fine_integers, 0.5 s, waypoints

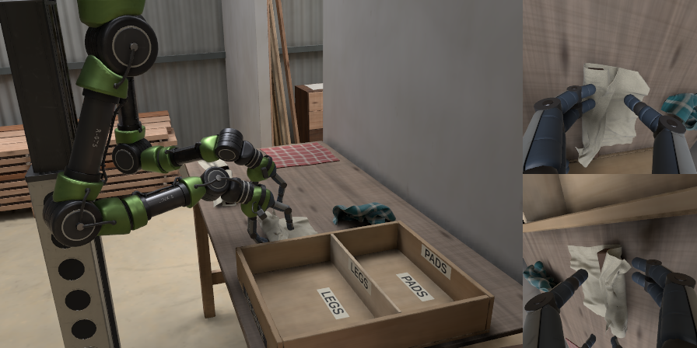R 416 -157 74, 45 -1 -89, -89 1 -45, 62, tips 0 -40 145, 12 39 147, -12 39 147. L 455 37 80, 22 1 -98, 97 5 22, 40, tips 0 29 146, 12 -28 147, -12 -28 147. Base. Camera 96 -1283 685, 23 91 -35, 96 -26 -4
41639,-15730,7427,-19531,19739,-4688,6193,0,-4017,14539,1152,3878,14672,-1151,3894,14691,45519,3737,7986,20555,21537,2395,3981,0,2903,14573,1152,-2801,14683,-1152,-2776,14662,0,0,0

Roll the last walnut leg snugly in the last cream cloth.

41463,-15660,4610,-19083,19101,-5368,6202,0,-4040,14541,1151,3911,14675,-1151,3927,14694,44854,3855,6236,19953,20827,3623,3971,0,2908,14568,1152,-2763,14673,-1151,-2787,14656,2,-3,-2
